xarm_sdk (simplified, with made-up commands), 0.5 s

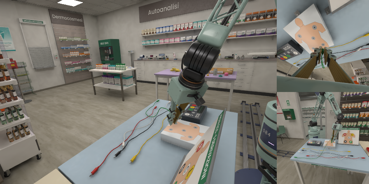R 731 124 109, 18 -42 -89, 93 37 1, 11. Camera 849 729 451, 7 -95 -30, -100 -5 -6
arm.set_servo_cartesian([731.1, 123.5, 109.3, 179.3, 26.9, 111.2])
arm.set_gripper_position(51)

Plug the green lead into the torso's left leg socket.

arm.set_servo_cartesian([730.2, 124.0, 86.9, 179.4, 25.5, 111.1])
arm.set_gripper_position(0)
